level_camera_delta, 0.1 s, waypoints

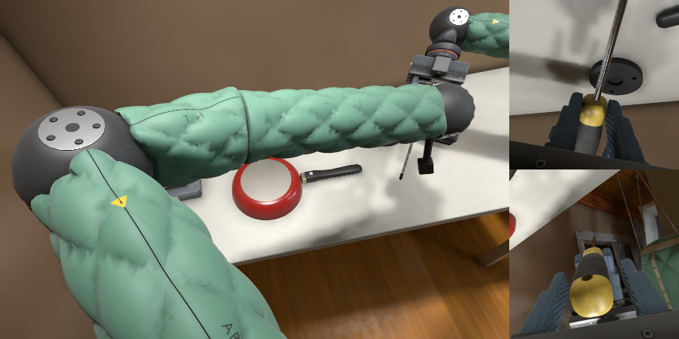R 339 501 496, -38 49 -79, 90 0 -44, 55. L 317 522 452, 25 82 51, -90 0 44, 25. Base. Camera 716, -8 81 58, 100 10 0

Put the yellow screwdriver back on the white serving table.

R520470550499500500500 L502502500500496500475 B500500500
